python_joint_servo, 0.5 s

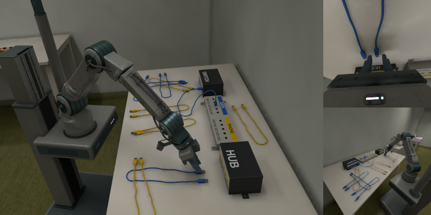R joints 24 40 2 91 23 31 -51, 663 -208 40, 40 6 -92, -17 99 -1, 30. Torso joints 407. Base. Camera 752 -987 816, -22 81 -54, 97 21 -8
arm.servo_j([0.426, 0.692, 0.028, 1.597, 0.397, 0.534, -0.890])
arm.gripper.move(0.030)
torso.move(0.407)
base.move(0.000, 0.000, 0.000)

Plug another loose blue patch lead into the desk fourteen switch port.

arm.servo_j([0.440, 0.732, 0.047, 1.605, 0.406, 0.485, -0.912])
